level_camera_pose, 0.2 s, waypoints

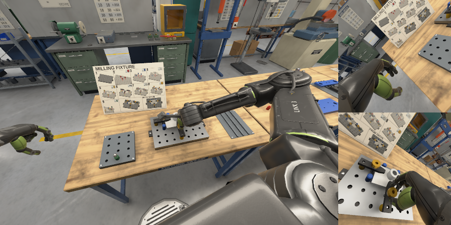R 62 483 371, 0 100 1, 3 -1 100, 22, tips 13 29 124, 25 67 125, 5 65 125, -10 43 56, -22 42 51. L -488 412 220, 1 100 -1, -4 -1 -100, 39, tips 15 -20 124, 24 -74 125, 6 -74 125, -10 -40 66, -21 -39 59. Base. Head -23 46. Camera 572, 0 72 69, 100 0 0
R515621343500600501503499600022t500500500i500500500m500500500r500500500l500500500 L378603305501600499496499400039t500500500i500500500m500500500r500500500l500500500 B500500500 E500500

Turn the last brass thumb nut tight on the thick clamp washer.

R515621343500600501511499599007t507533486i496480493m500484493l501499500 Lm499500500
